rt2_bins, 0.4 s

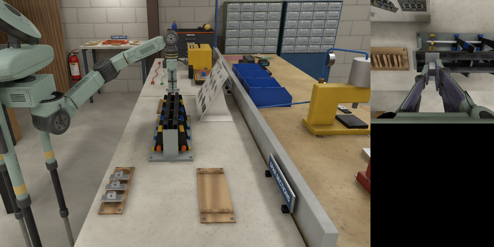R 729 332 211, 0 0 -100, 0 -100 0, 11. Base. Camera 784 -1103 643, 1 91 -41, 100 -1 -1

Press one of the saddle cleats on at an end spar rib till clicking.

0 128 127 112 129 129 126 255 128 128 128
